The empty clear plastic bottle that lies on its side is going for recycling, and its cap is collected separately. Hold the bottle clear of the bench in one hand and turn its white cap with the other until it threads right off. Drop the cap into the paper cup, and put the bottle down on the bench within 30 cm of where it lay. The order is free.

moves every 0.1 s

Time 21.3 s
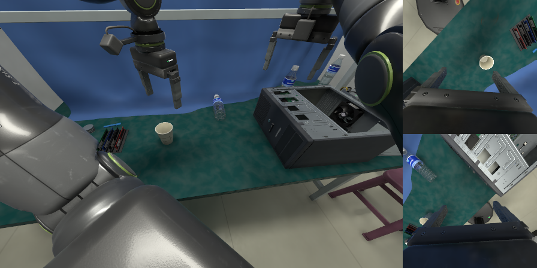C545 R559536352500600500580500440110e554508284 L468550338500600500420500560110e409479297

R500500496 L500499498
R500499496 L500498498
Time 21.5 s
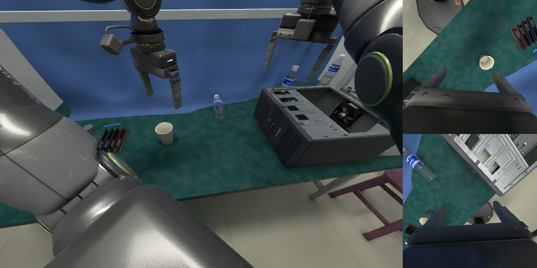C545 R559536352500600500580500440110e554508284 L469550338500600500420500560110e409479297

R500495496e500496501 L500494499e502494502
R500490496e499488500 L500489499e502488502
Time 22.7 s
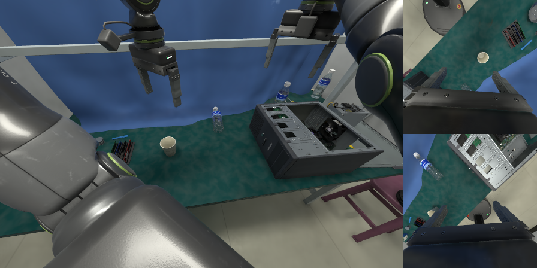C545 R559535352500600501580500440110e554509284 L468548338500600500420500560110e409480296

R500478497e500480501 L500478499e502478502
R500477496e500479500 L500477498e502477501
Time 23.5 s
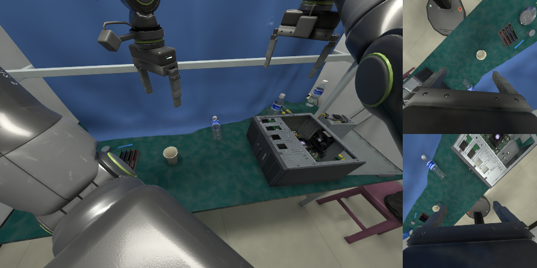C545 R559535352500600500580500440110e554509284 L468549338500600500420500560110e409480296

R500478496e501480501 L500477498e502477502
R501481496e500480501 L500480498e502478503
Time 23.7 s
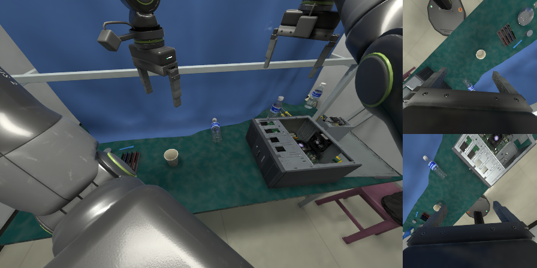C545 R559535352500600500580500440110e554509284 L468549338500600500420500560110e409480296

R501485496e498480500 L500485499e501480505
R500491496e498487500 L500490499e502487504
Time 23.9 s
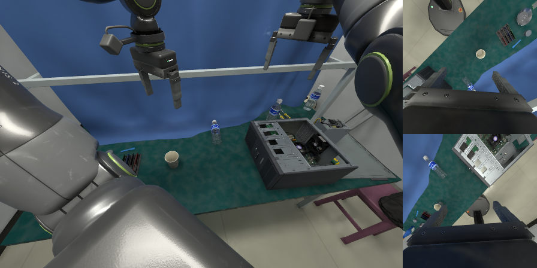C545 R559536352500600500580500440110e554509284 L468550338500600500420500560110e409480297

R499496496e500496500 L500495498e502494502
L500497498
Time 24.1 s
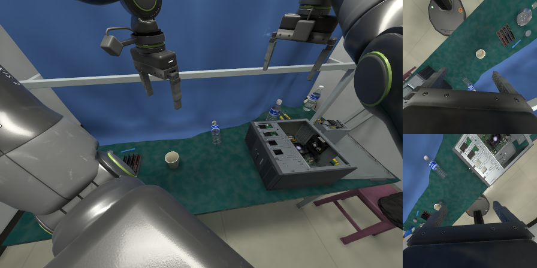C545 R559536352500600500580500440110e554508283 L469550338500600500420500560110e409480297

hold
hold
hold
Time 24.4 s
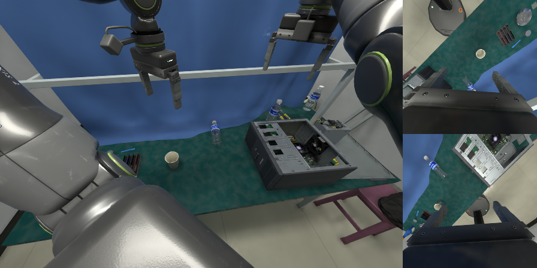C545 R559536352500600500580500440110e553508283 L469550338500600500420500560110e409479297

hold
L499500499500501500500
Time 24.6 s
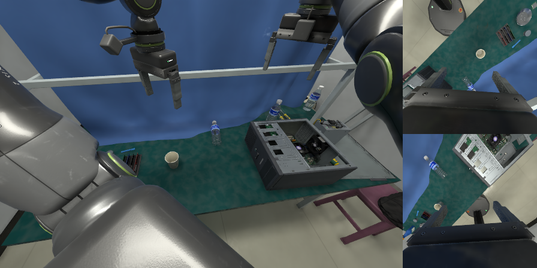C545 R559536352500600500580500440110e553508283 L468550338500600500420500560110e409479297

L498503502501504499500
L497506504501507499500
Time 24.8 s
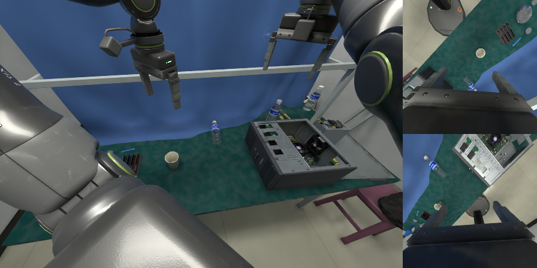C545 R559536352500600500580500440110e553508284 L468551339501600500422500563110e408481298

R500500496 L496509507501510498500
L496511509502514497500
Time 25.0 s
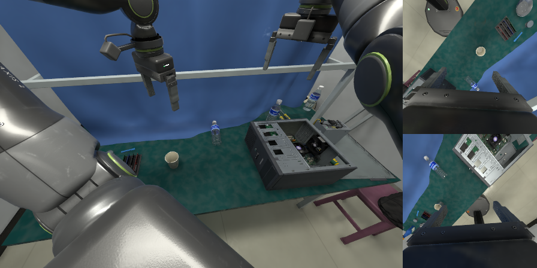C545 R559536352500600500580500440110e554508284 L467554341503600501428501570110e405484301

L497514511503517497500
L498517513504518497500
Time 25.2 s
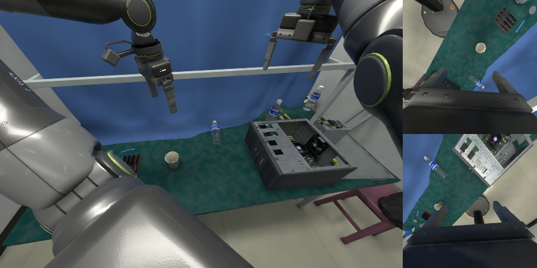C545 R559536352500600500580500440110e554508283 L467557344505600503438501579110e402489305

L499520515505520496500
L501523516506522495500
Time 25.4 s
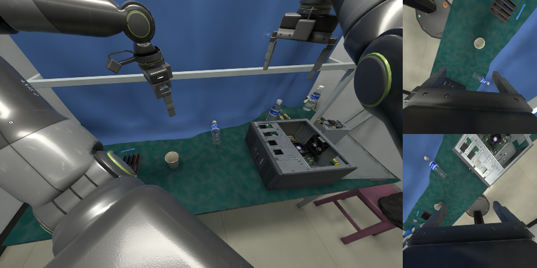C545 R559536352500600500580500440110e554508284 L467562348510599505452500588110e397497311

L504525516507523494500
L507525516508524494500
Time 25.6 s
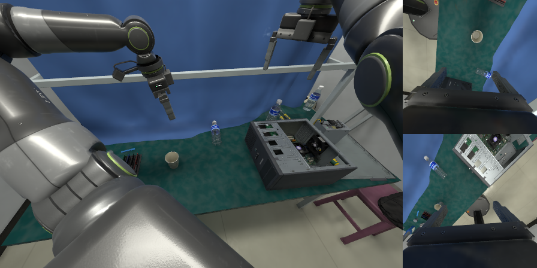C545 R559536352500600500580500440110e554508283 L468568352516598508468497595110e393508317

L511526515509524494500e491548522
L514526514510523493500e493552521
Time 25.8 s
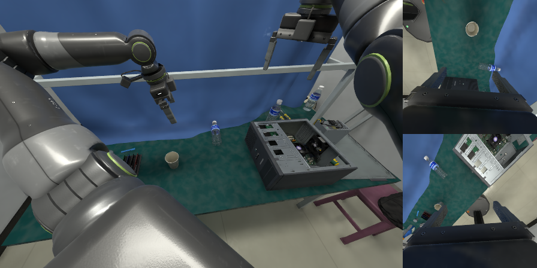C545 R559536352500600500580500440110e554508283 L471574356522597511486492599110e391519322

L517525512511522493500e496558520
L519523511512521493500
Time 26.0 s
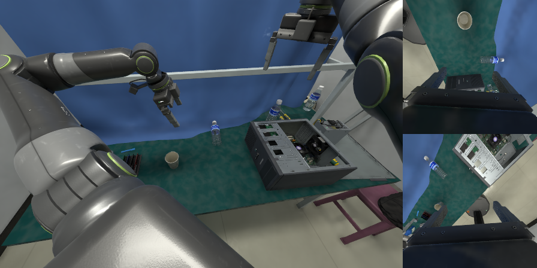C545 R559536352500600500580500440110e554509284 L475580359530594515502484599110e390531326

L521521510512519493500
L523518508512518493500
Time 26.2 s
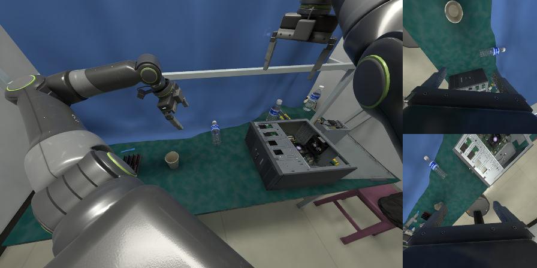C545 R559536352500600500580500440110e554509284 L480585361537591518515475596110e390543330

Re498499499 L523515506512516493500
L522513505512513494500
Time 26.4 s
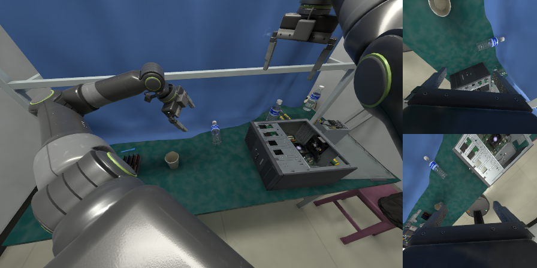C545 R559536352500600500580500440110e554508283 L485588363544587522525465590110e392554331

L520510503511511495500
L518507501509509495500
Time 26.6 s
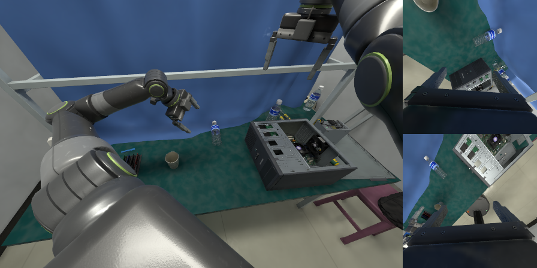C545 R559536352500600500580500440110e554508283 L489590364549584524530457585110e394564333

L516505501507507496500
L512504500506505497500
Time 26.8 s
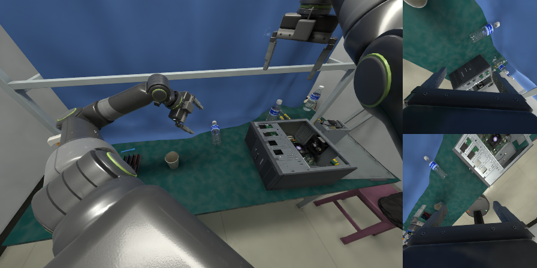C545 R559536352500600500580500440110e554508283 L493592365553581526533452581110e397570333

L508502500505503498500
L504500499
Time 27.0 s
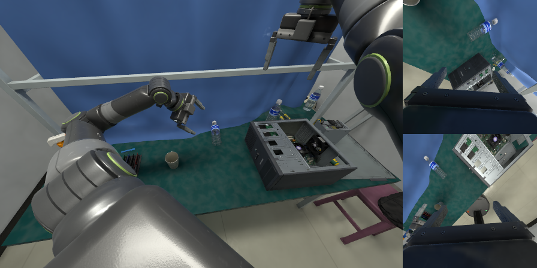C545 R559536352500600500580500440110e554508283 L494592365554579527534449579110e398573333

L501499498501501500500
hold
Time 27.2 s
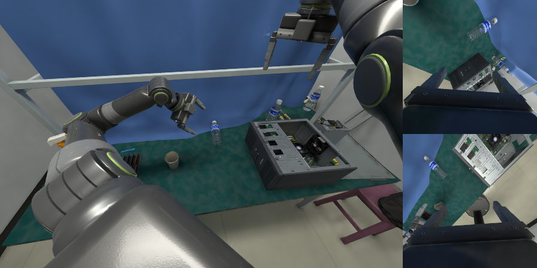C545 R559536352500600500580500440110e554508283 L494592365554579527535449579110e398574333

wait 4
L500498497
hold
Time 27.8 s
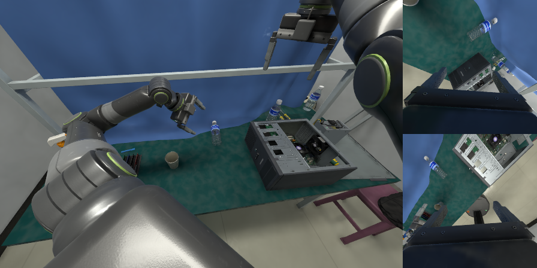C545 R559536352500600500580500440110e554508283 L494592365554579527535449579110e398574333

hold
L501499499500500500496
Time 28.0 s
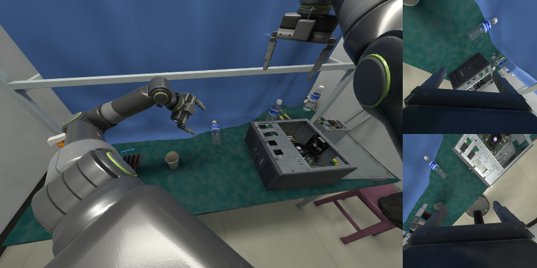C545 R559536352500600500580500440110e554508283 L494592365554579527535449579110e398574333

L503502505502501500500
L505508512504503500493
